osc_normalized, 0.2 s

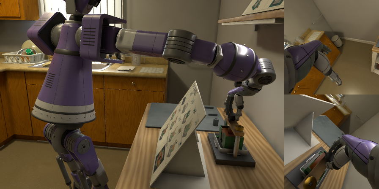R 266 -631 1026, 2 1 -100, 68 73 2, 39, tips 15 20 125, 24 74 126, 6 73 125, -10 40 66. L 463 227 1122, 0 0 -100, -100 0 0, 96, tips 15 12 123, 21 -106 124, 4 -106 125, -13 -107 122. Base. Camera -619 -858 1356, 75 59 -29, 62 -79 2

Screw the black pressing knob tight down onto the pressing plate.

[0.000, 0.005, 0.004, 0.003, -0.007, 0.062, 0.19, 0.000, 0.000, 0.000, 0.000, 0.000, 0.000, 0.000, 0.000, 0.000, 0.000, 0.000, 0.000, 0.000, 0.000, 0.000, 0.000, 0.000, 0.000, -1.00, 0.000, 0.000, 0.000, 0.000, 0.000, 0.000, 0.000, 0.000, 0.000, 0.000, 0.000, 0.000, 0.000, 0.000, 0.000]
